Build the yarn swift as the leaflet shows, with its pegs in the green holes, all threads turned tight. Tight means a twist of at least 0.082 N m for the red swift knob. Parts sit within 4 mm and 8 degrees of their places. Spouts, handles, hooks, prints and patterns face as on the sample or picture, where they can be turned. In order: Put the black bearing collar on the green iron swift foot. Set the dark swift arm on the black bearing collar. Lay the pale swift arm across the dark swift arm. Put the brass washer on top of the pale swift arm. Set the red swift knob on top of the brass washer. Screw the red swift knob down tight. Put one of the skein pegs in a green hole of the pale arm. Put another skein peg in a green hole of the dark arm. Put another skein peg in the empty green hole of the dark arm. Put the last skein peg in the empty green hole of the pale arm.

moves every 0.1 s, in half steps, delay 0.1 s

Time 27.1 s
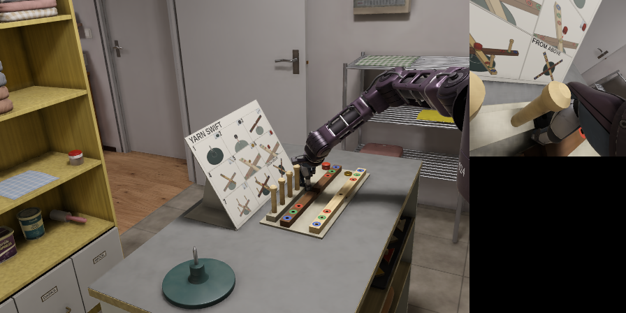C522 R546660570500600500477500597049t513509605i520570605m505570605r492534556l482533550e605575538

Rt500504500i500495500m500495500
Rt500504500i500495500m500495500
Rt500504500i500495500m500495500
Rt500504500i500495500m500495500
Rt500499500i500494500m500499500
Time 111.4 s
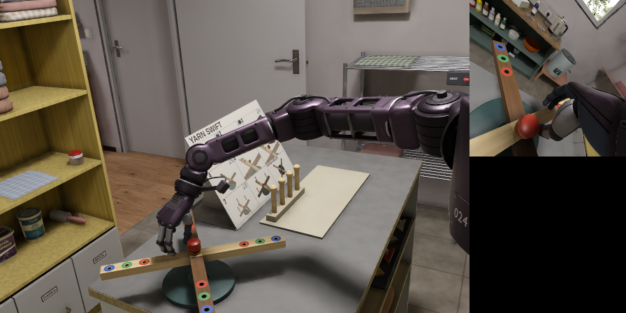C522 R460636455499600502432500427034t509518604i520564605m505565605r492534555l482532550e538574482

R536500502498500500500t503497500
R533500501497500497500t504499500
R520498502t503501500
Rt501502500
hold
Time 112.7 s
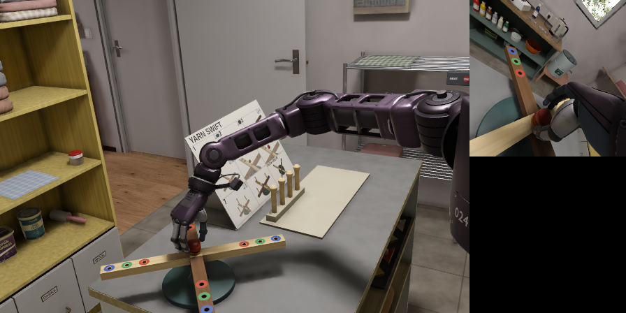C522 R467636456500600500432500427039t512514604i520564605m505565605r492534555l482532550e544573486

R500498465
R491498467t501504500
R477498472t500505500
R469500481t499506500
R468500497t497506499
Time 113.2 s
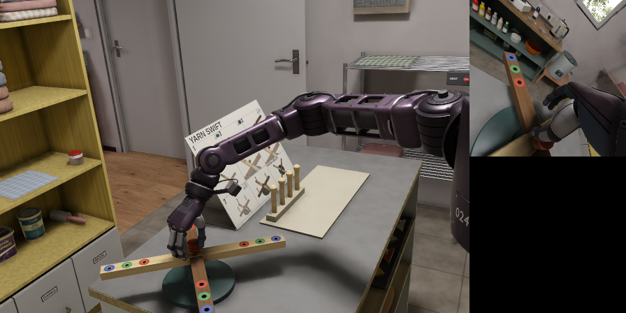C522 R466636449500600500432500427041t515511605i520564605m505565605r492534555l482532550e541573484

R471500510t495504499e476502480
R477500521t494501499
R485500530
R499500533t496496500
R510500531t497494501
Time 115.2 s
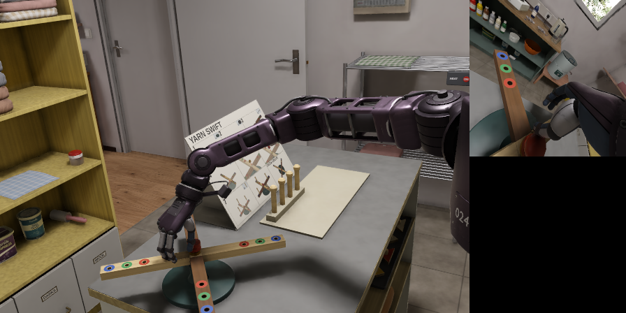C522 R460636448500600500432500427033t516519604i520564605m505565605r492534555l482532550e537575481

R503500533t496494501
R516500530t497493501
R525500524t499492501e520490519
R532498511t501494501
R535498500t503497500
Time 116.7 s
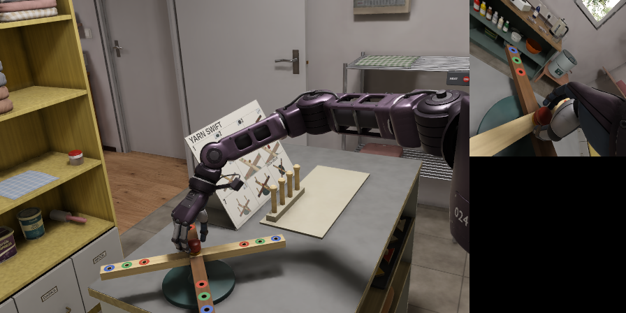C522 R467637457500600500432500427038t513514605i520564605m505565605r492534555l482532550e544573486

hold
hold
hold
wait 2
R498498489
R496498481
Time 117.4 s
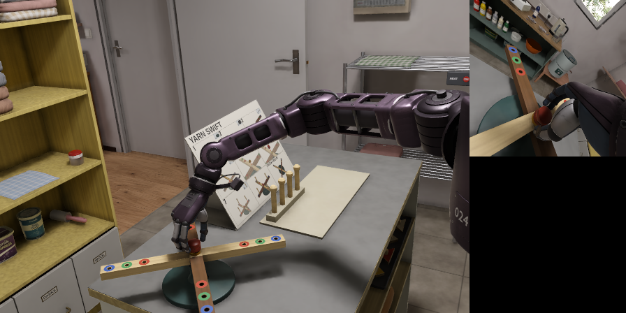C522 R467636457500600500432500427038t513514605i520564605m505565605r492534555l482532550e544573487

R500498473
R505498470
R503498468
R495498468t500504500
R486498472
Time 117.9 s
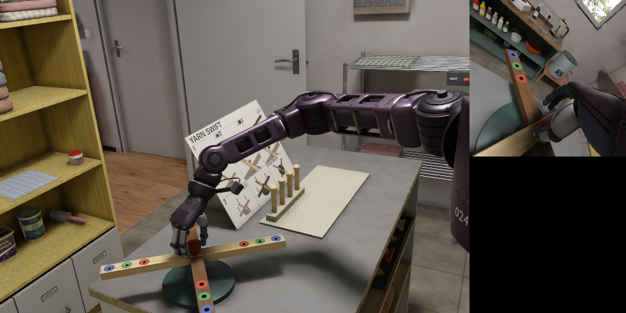C522 R467636451500600500432500427041t513511605i520564605m505565605r492534555l482532550e543573486

R478498479t499505499
R474498490t498505499
R471500500
R473500510t496502500
R478502518t495499500
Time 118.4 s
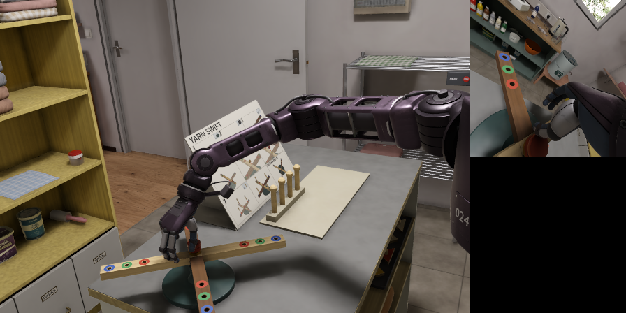C522 R461636448500600500432500427034t515518604i520564605m505565605r492534555l482532550e538574482

R486500526t495497500
R496500528t496495500
R506500528t498493501
R513500525t499493501
R511498525t501493501
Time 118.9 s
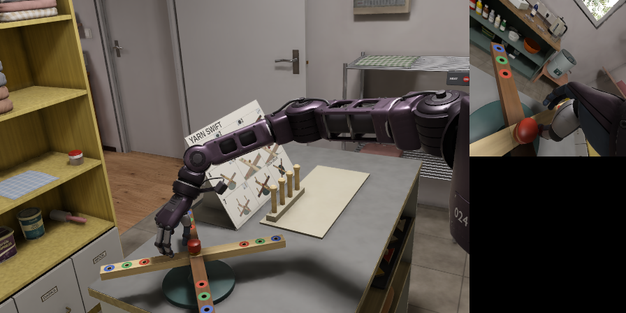C522 R459636454500600500432500427035t509517604i520564605m505565605r492534555l482532550e537576480

R508498520t502495501
R515498516t503499500
R531498509t502501500e523486524
R541498499t502502500
R539498488
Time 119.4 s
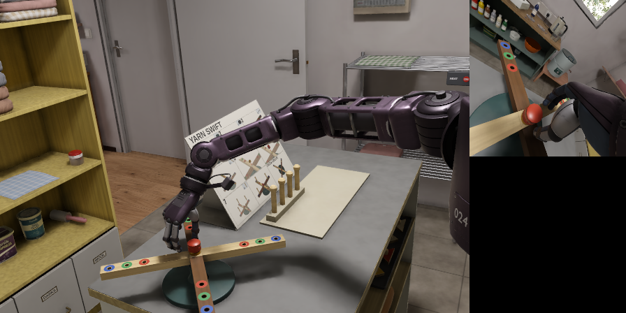C522 R463636458500600500432500427040t512513605i520564605m505565605r492534555l482532550e540575483

R528498486500500498500
hold
hold
hold
hold
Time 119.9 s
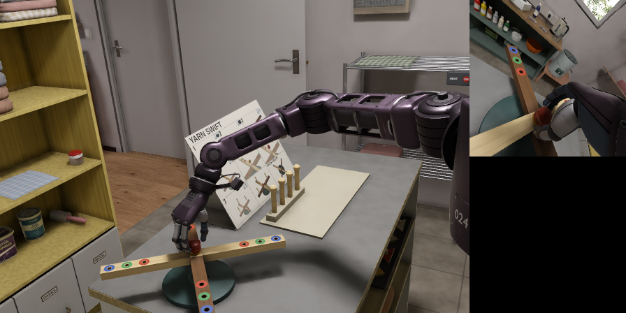C522 R468636457501600500432501427039t513514605i520564605m505565605r492534555l482532550e544573487

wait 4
Rt500505500i500495500m500495500
hold
Rt500505500i500495500m500495500
Rt500505500i500495500m500495500
Rt500505500i500495500m500495500
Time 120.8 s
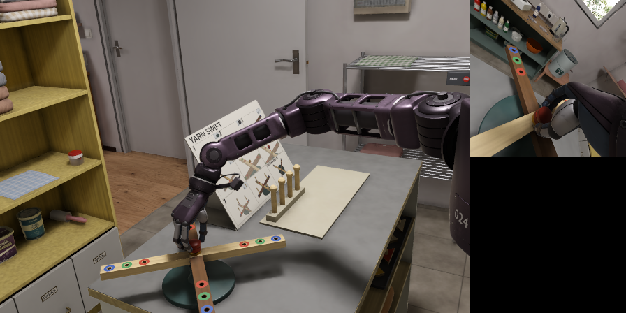C522 R468636457501600500432501427029t513518605i520559605m505560605r492534555l482532550e544573487

Rt500503500i500499500m500501500
Rt500507498i499497499m500497499
Rt501514496i499494498m500494497r500500498l501501498
Rt501519494i499490497m499490496
Rt501517495r500500497
Rt501517495l500500498
Rr500500498
Rr500500498l500500498
hold
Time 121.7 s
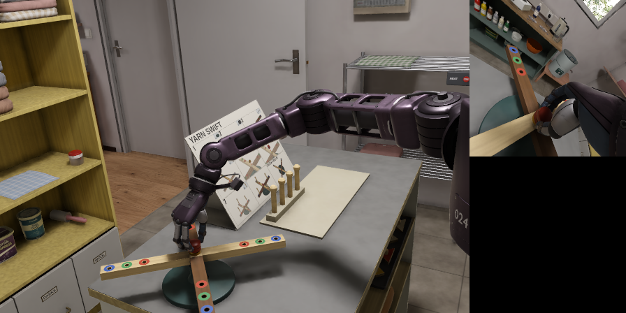C522 R468637457501600500432501427024t513521604i521557605m505559605r492534551l482533546e544573487

Rr500500498l500501498
R500498498500506500500
R500498500500530500500i498490498r500500498l500501498
R502498500502558500500
R502498498502562502500
R500498498500538502500t501517495i498490497r499501499l500501499
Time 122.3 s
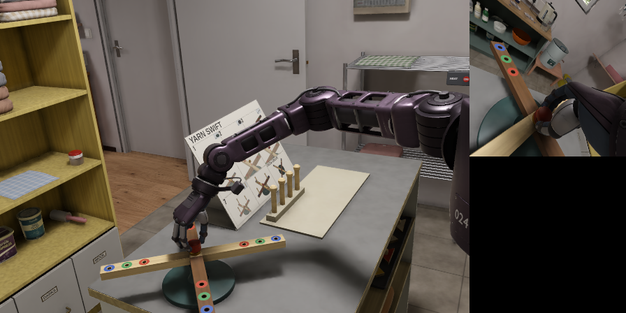C522 R468636457501600501416501446024t513521604i520558606m505558605r492534549l482535544e546572488

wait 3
Rt500510498i499494499m500495499
Rt500501500i500499500m500499500
Rt500498500i500502500m500502500
Rt500496500i500504500m500504500
Rt500494500i500506500m500506500r500500502l500500501
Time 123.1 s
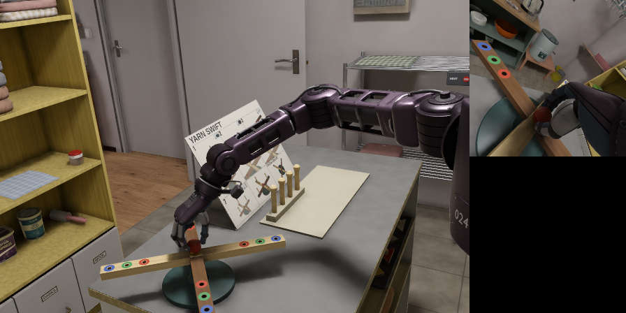C522 R467636457500600500411501455028t513519605i520559606m505560605r491535548l482536543e547571489

Rr500500503l501497503
Rt500497500m500502500l500499503
Rr500499505l500498504
hold
Rm501500500r500500504l501499503
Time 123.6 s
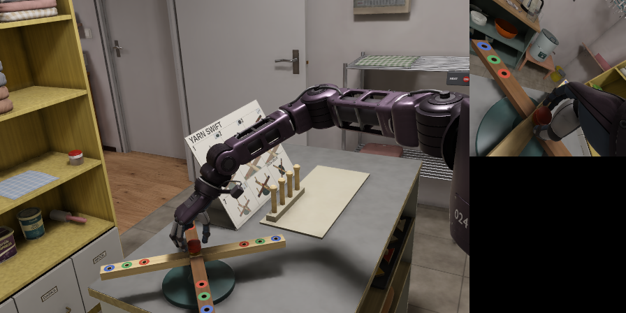C522 R467636457501600500411501455038t513514605i520564606m505565605r491534552l482533547e547571489

Rt499500500r500500502
hold
Rl500500501
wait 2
R502498498500496500500
R502500498500474500500
R502500500500446500500
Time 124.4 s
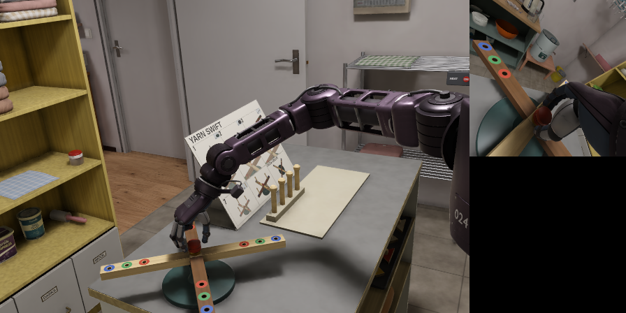C522 R467636457501600500412501453038t512514605i520564606m506564605r491533555l482533550e547571489

R502500498500424500500
R501498496500412500500
R501498496500404500500
R501498496500400500500
R503498497500416500500
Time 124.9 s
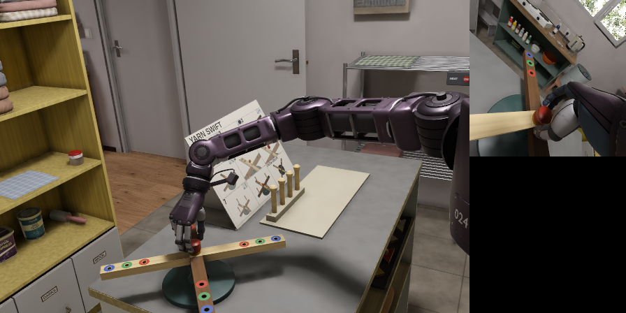C522 R467636457501600501461501408038t512514605i520564606m506564605r491533555l482533550e539575483

R503498497500452500500
hold
hold
hold
Rt500505500i500495500m500495500
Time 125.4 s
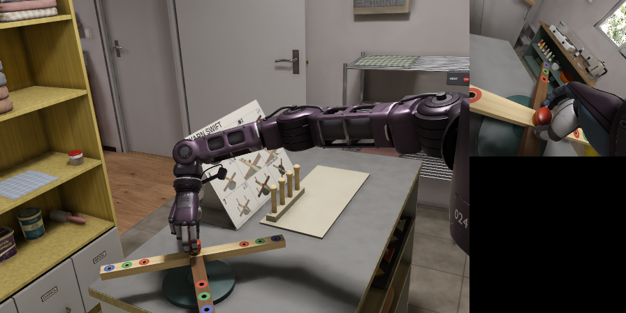C522 R468636457501600500489500401038t512514605i520564606m506564605r491533555l482533550e531578474

Ri500494500
Rt500505500i500494500m500495500
Rt500505500i500494500m500495500
Rt500505500i500494500m500495500
Rt500502499i499498499m500499499
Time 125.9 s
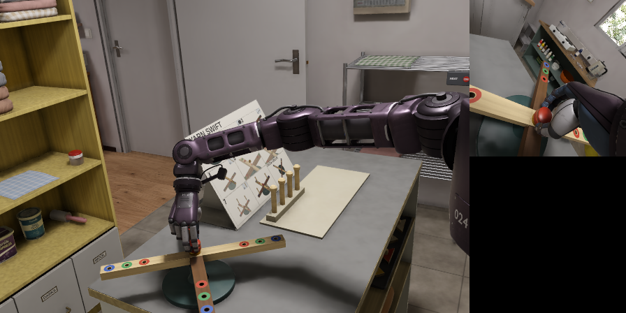C522 R467636457501600500489500401027t512519605i520558606m506559606r491533555l482533550e531578474

Rt501509497i499495498m499496498r500500499l500500499
Rt502516495i499492497m499493497r500500497l501500498
Ri499492498
Rt501512498i499493499m500495499l501501498
Rt501511498r500500498l501500498
Rr500500498
Ri499493498m500494498r500500498l500500498
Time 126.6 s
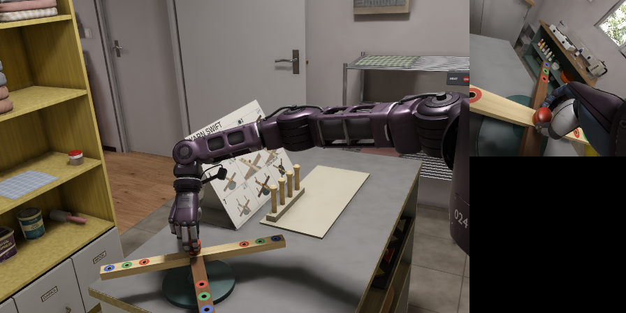C522 R467636457501600500489501401025t513521604i520557606m505558605r492533552l483533547e531578474

hold
R502500498500516500500r500500498l500500498e515490514
R502498498500554500500
R502498498500568502500
R502498498500546502500t500513497r500501499l500501499
R502498498t501514496i498492498m500494498r500501499
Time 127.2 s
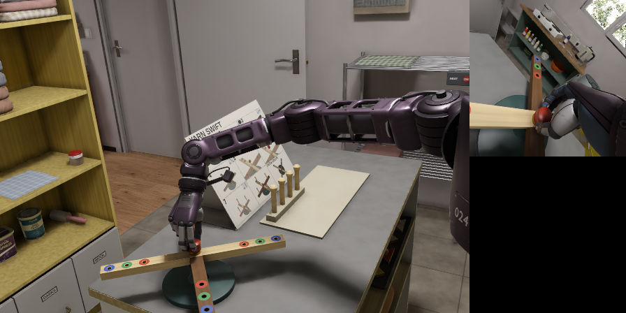C522 R467637457501600500463501407025t513520604i520557605m505558605r492533549l482533544e537576481

Rt501516496m500492498
Rr500501499l500501499
R502498498500504500500t502516496i499491498
R500498500500536500500
R500498500502568500500
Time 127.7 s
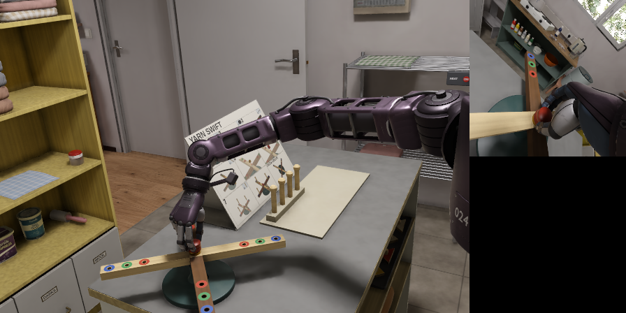C522 R468636457500600500456500410025t512521604i520557605m505558605r492535548l482535543e539575482

R502498498500560502500t501517495i498491497m500492497r500501499
R502498498500530502500
hold
R500498500500502500500
hold
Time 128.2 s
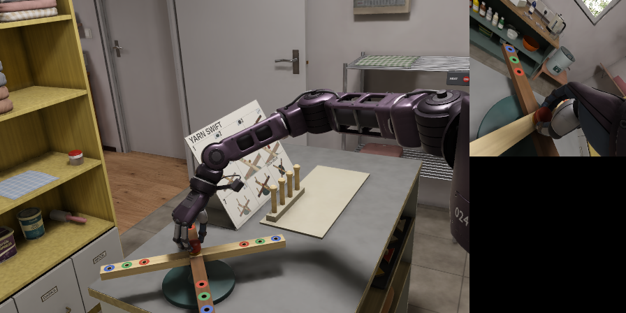C522 R468637457500600500428501430024t512521604i520557605m506558605r492536547l482535543e545573487

Rt501509498i499495499m500495499
Rt500501500i500499500m500499500
R502498498t500498500i500502500m500502500
Rt499496500i500504500m500504500
Rt500495500i500505500m500505500r500500501l500500501
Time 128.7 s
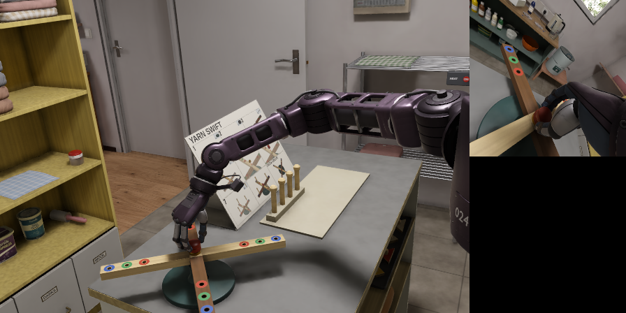C522 R467636457500600500428500431027t513520605i520559606m506559606r492536547l482535543e545573487

Ri500505500m500505500r500499503l500499503
Ri500503500m500502500r500497504l501498505
Ri500501500r500499505
Rl500500503
Rr500500502l500500502
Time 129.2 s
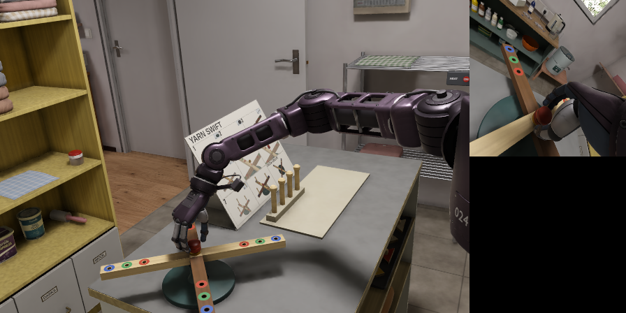C522 R468636457500600500428500431037t513515605i520564606m506565606r492533551l482533547e545573487

Rr500500502
Rl500500501
Rr500500502l500500501
hold
R500498498
R500498498500496500500
R500500500500466498500
R500500498500430498500
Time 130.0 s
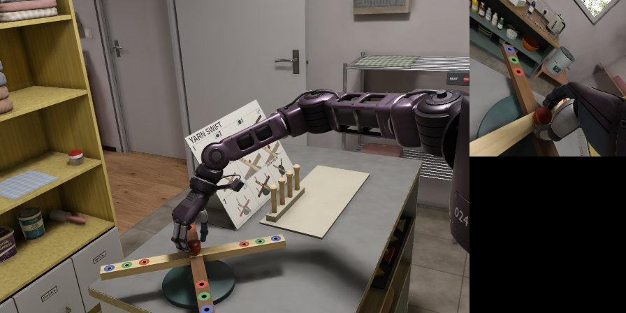C522 R467636457500600500428500430037t513515605i520564606m506564606r492534555l482533550e545573487

R500500498500406500500e438520445
R501498496500402502500
R501496496500432502500
R503498497500468500500
R504498499
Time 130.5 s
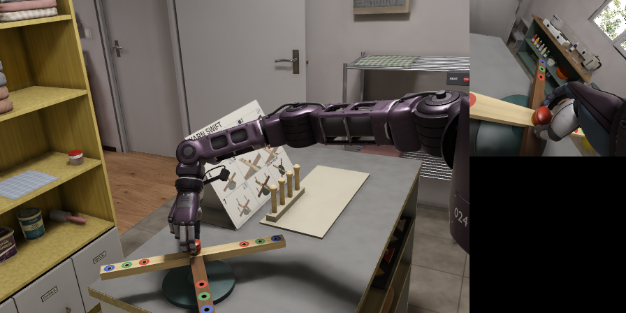C522 R467636457500600500485500401037t513515605i520564606m506564606r492534555l482533550e532577475

hold
hold
Rt500505500i500494500m500494500
hold
Rt500505500i500494500m500494500
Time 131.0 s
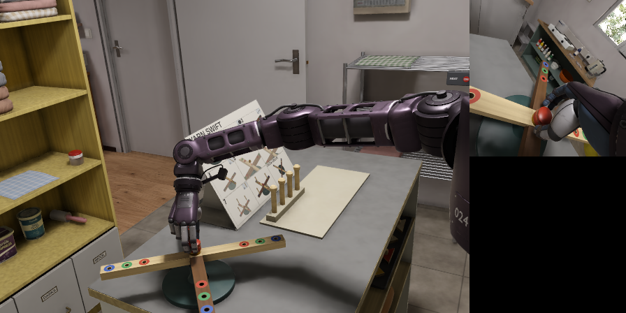C522 R467636457500600500488500401035t513515605i520563606m506563606r492534555l482533550e531577474

Rt500505500i500494500m500494500
Rt500499500i500496500m500499500
Rt500506499i499496499m500496499
Rt501514497i499494498m499494497r500500498l500500498
Rt501517496i499493498m499492497l501500498
Rt501513496i499494498m500494497r500500497
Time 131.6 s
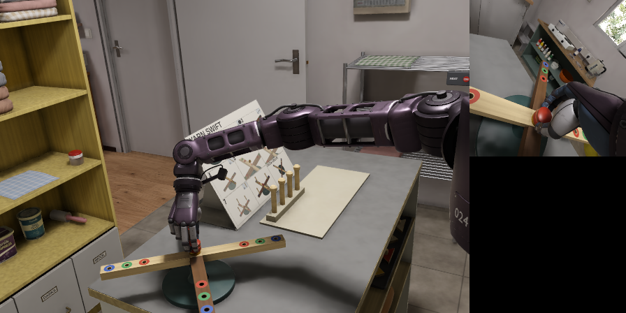C522 R467636457500600500488500401025t513520605i520557606m505558606r492534554l482533549e531577474

Rt501512497l501501498
Rr500500498
Rr500500498l500500498
hold
R502498498500504500500r500500498l500500498
R502498498500534500500
R502498498500568500500r499500498l500500498
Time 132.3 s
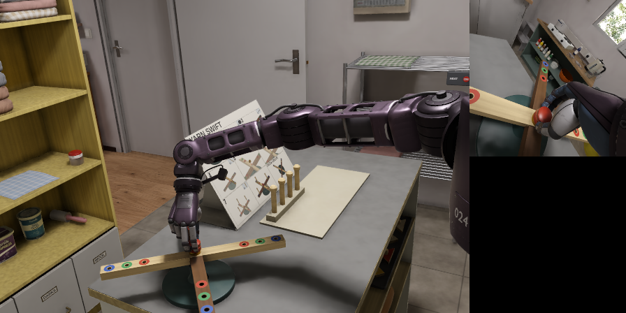C522 R467637457501600500485500401025t513520604i520557605m506558605r492534550l482533545e531577474

R502496498500562502500
Rt501513496i499493498m499493498r500501499l500501499
Rt501515496i499492498m499492498r500501499
hold
Rr500501499l500501499
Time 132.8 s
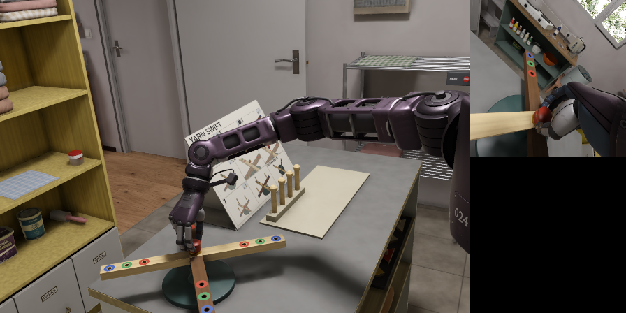C522 R467637457500600500455500411025t513520604i520557605m505558605r492534548l482534543e539576482

R502498498500518500500
R502498500502556500500e529478527
R502498498500570500500
R502496498500546502500t501516496i498492498m500492497r499501500
Ri498491498
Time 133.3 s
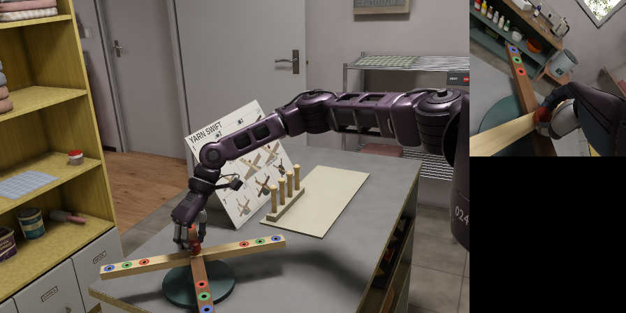C522 R467637457501600500429501430024t512521604i521557605m505558605r492535547l482535542e543573486

Rm500491497
R502498498500500500500
Rt501513497i499493498m500493498
Rt500505499i500497499m500497499
Rt500499500i500501500m500501500
Rt500497500i500503500m500503500
Rt500495500i500505500m500505500
Rt500494500i499507500m500506500r500499503l500499501
